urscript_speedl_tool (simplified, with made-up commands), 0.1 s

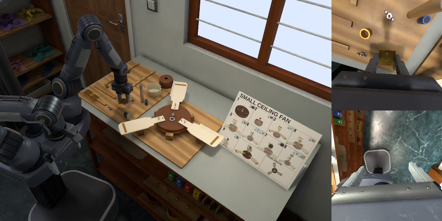R -346 801 603, 0 100 0, -39 0 -92, 110. L -249 1108 1239, 0 100 0, 91 0 -41, 39. Base. Camera 1201, -1 69 72, 100 1 0

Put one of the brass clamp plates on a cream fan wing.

right: speedl(in_tool([0.000, 0.000, 0.000, 0.00, 0.00, 0.00]), a=5)
right: rq_move(0)
left: speedl(in_tool([0.028, 0.103, -0.004, -0.02, 0.02, 1.26]), a=5)
left: rq_move(186)
set_base([0.000, 0.000, 0.00])
